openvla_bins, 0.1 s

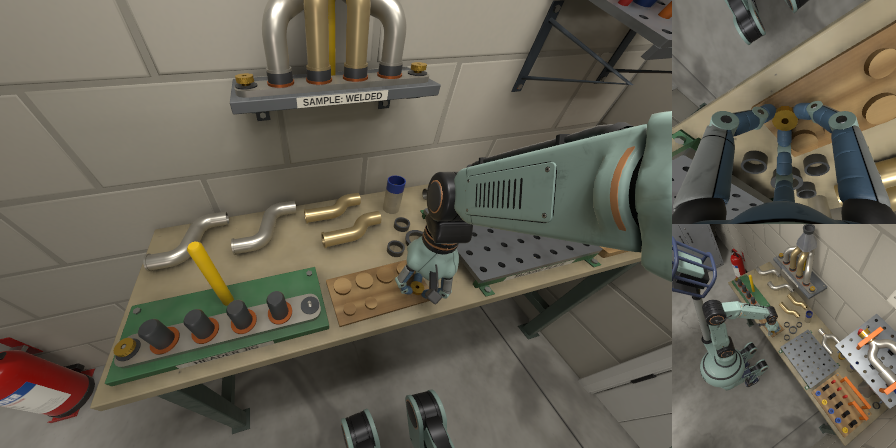R 180 138 536, -1 71 70, -70 -51 51, 24, tips 0 -19 146, 18 11 146, -17 10 146. Base. Head -14 45. Camera 1259, 0 -71 -70

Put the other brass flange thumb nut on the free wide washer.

124 124 123 128 126 126 15 128 128 128 128 128 128 128 128 128 128 128 128 128 128
